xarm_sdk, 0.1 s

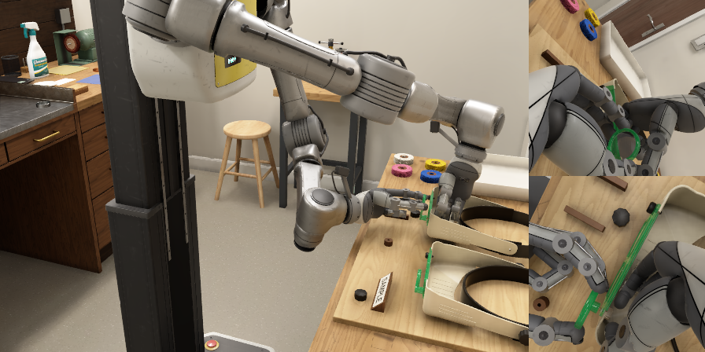R 560 49 922, -19 -79 -59, -5 61 -79, 8, tips 17 33 122, 18 69 124, 7 47 79, -11 43 71. L 523 60 952, 100 6 3, 5 -96 27, 30, tips 14 -24 134, 27 -70 135, 7 -70 135, -11 -47 60. Base. Camera 571 -1009 1466, -33 85 -40, 93 36 0
right.set_servo_cartesian([560.3, 48.7, 922.3, -126.5, -8.8, 172.6])
right.set_gripper_position(69)
right.move_thumb(16.9, 33.4, 121.8)
right.move_index(18.2, 68.5, 123.7)
right.move_middle(7.1, 47.4, 78.6)
right.move_ring(-10.6, 43.2, 70.8)
left.set_servo_cartesian([522.8, 60.1, 952.0, 84.0, -74.5, 99.3])
left.set_gripper_position(243)
left.move_thumb(14.2, -23.9, 134.0)
left.move_index(26.5, -69.8, 135.0)
left.move_middle(7.1, -69.6, 135.3)
left.move_ring(-10.7, -46.6, 60.4)
base.move(0.0, 0.0, 0.0)

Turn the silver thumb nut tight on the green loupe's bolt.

right.set_servo_cartesian([552.3, 49.4, 937.6, -124.9, -11.4, 170.8])
right.move_thumb(16.8, 33.9, 121.8)
right.move_index(18.0, 67.9, 123.5)
right.move_middle(7.0, 47.5, 80.0)
right.move_ring(-10.6, 43.2, 70.9)
left.set_servo_cartesian([514.9, 61.5, 965.6, 90.3, -71.4, 93.3])
left.set_gripper_position(122)
left.move_thumb(9.2, -49.9, 126.0)
left.move_index(23.3, -52.7, 128.9)
left.move_middle(7.7, -63.3, 133.0)
left.move_ring(-10.7, -46.6, 60.5)
